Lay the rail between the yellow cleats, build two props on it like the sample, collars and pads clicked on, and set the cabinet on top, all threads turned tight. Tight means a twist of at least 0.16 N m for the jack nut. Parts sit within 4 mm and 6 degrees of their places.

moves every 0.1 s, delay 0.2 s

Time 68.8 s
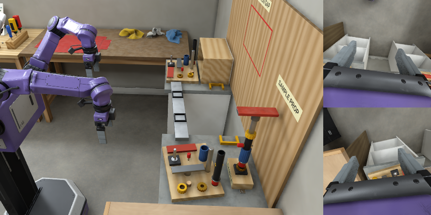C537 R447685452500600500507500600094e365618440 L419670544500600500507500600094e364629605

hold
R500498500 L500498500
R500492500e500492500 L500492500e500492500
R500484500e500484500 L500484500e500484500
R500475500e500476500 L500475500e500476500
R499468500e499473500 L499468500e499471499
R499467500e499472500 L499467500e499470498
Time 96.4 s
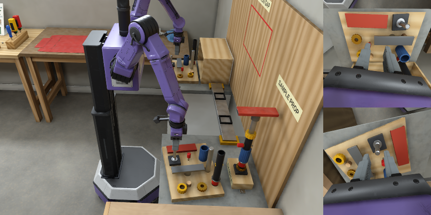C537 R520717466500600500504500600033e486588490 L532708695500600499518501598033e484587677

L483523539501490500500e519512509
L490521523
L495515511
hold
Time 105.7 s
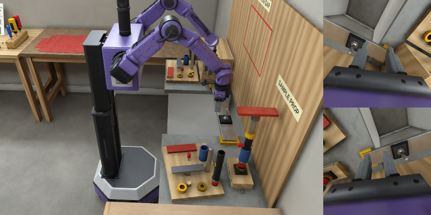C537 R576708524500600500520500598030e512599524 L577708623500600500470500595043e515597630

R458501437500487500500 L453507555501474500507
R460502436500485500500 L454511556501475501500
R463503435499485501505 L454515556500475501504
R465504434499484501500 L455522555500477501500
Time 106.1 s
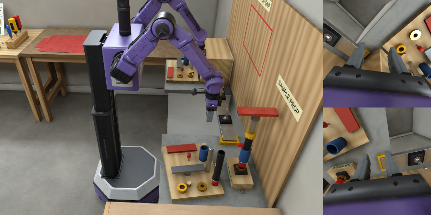C537 R561708501501600500506500600036e502591507 L561709643501600500441500581055e507589638

R467504434499484501503 L456528551500478500500
R469505432500484500500 L462535543501482500500
R471506431500485500504 L469538533501485500500
R475508429499485500500 L480533521
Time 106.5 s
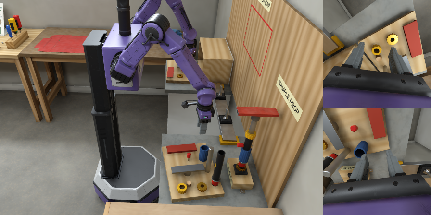C537 R549709480500600500488500599044e495591493 L547716661500600499422501563059e507589647

R479509428499486501503 L489524511501495501500
R484512427499487501500 L495514504
R490514426499488500500
R500518427499491500500
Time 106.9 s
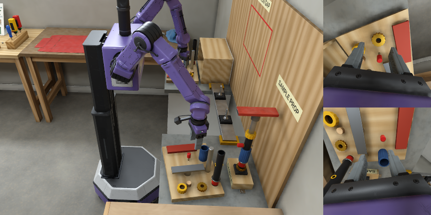C537 R541711458500600500472500596051e488596479 L540726668500600500416500554059e512594653

R510522432499493500500 L500500500
R519529445
R524533460
R520530476
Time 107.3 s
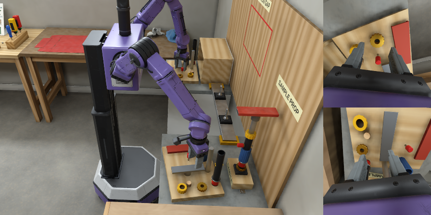C537 R540716438500600501463499593051e487604469 L540727668499600500416499554059e512594653

R513522488
R506512495
hold
hold
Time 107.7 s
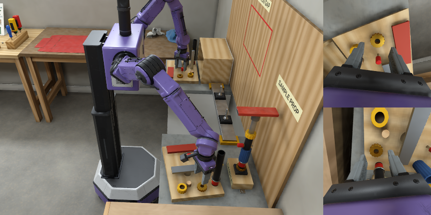C537 R547726428499600500461499592051e494618464 L540727668499600500416499554059e512594653

hold
hold
hold
R500504500 L500504500
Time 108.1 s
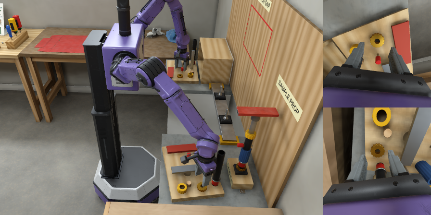C537 R547727427500600500461500592051e494618464 L540727668499600500416499554059e512594653

R500510501 L500509500
R500521501 L500520500
R501530501 L500530500
R501534500 L500534500
R501532500 L500532500
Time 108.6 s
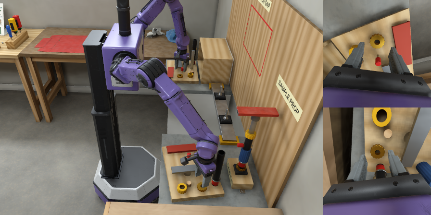C537 R547730428500600500461500592051e495620463 L540730668499600500416499554059e514596654

R500524500 L500524500
R500516500 L499516500
R499509500 L499509500
hold
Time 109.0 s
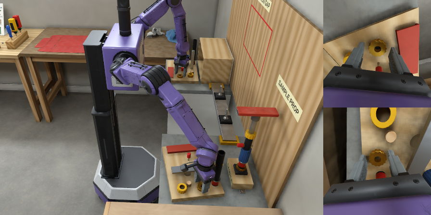C537 R547741428500600500461500592051e498627462 L540741668499600500416499554059e521605658

hold
R500500500500500500460 L500500500500500499460
R500500500500500500460 L500500500500500499460
R500499500500500500460 L500500500500500500460
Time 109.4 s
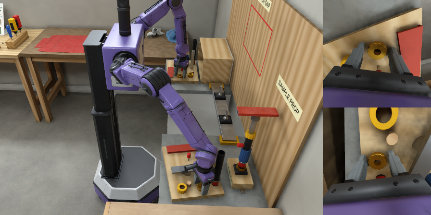C537 R547742428500600500461500592051e498628462 L540742668499600500416499554059e522606658

R500499500500500500490 L500500500500500500490
R500499500500500500490 L500500500500500500490
R500499500500500500490 L500500500500500500490
hold
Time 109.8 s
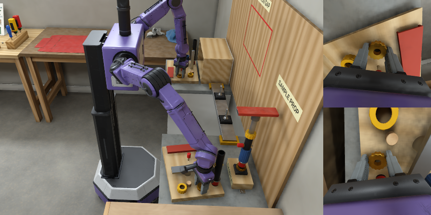C537 R547742428500600500461500592042e498628462 L540742668500600500416500554040e522606658

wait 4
R500495500 L500495501
R499488501 L501489500
R495476505 L506478495
R490466512 L513469489
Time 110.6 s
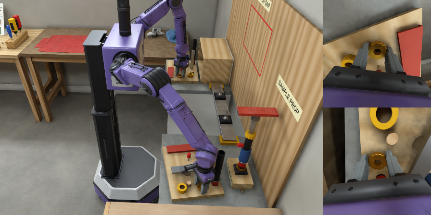C537 R547741428500600500461500592042e498627462 L540741668500600500416500554040e521605658

R484458525 L523462477
R479455538 L532461467
R480457551 L539462457
R484461559500499501500e484450530 L542465452
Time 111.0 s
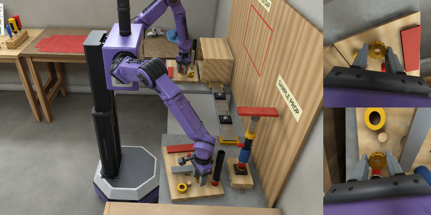C537 R544731432500600500461501592042e495619464 L545732663500600500416500554040e518600652

R493467565500495501500e490458532 L542469449
R501472569501491501500 L543472447
R509477570501487501500 L543475446
R516480571501484500500 L545477446
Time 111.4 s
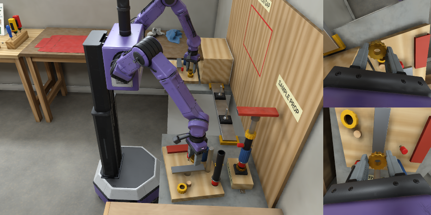C537 R540719451500600499459501591042e490602473 L558721648500600501416499554040e514595637

R523484570500482500500 L546480446e506511480
R528486569500480500500 L548482446e511514491
R532489568501479500500 L550485448e516519495
R535490567501478500500 L552489449e521525498
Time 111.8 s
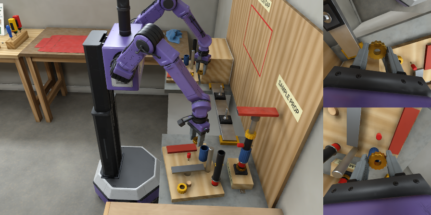C537 R546713473500600499444501583042e491595483 L572714631499600501416499554040e514598626

R538492566501477500500 L554494451e526533496
R540493564501477500500 L553501454e530541499
R542494563501477500500 L547511463e529546498
R543495562501477500500 L537520473
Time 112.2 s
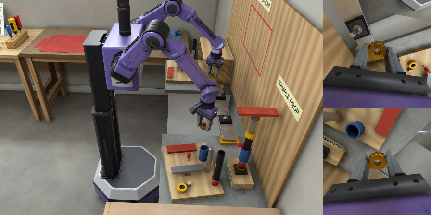C537 R557710494500600499426500567042e498594491 L589711614499600501416499554040e520605624

R545496561501478500500 L523522485
R546497561500479499500 L511519492
R546499560500480499500
R547501559500481499500 L501505500
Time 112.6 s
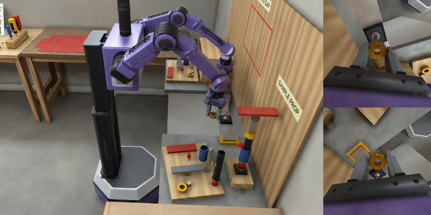C537 R572708513499600500411499546042e507598499 L600716605499600500416499554040e529619623

R547505557501484499500 L500501501
R547510554501487499500
R540518546501491499500
R531525536
